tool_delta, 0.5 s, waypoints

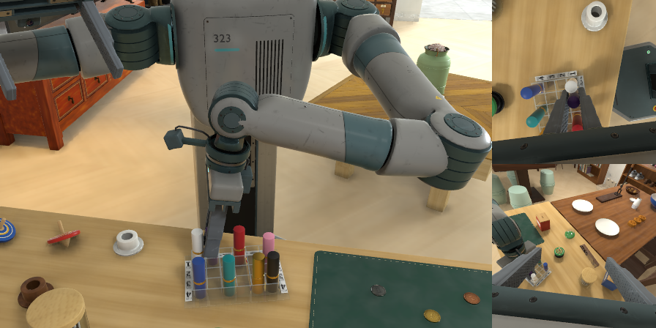R -235 211 577, 48 61 -63, -78 -2 -62, 128. L -59 534 621, -17 99 -2, -11 0 99, 19. Camera 581, 0 51 86, 100 0 0

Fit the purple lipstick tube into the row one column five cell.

R500500500500500500500 L500500505500500499515
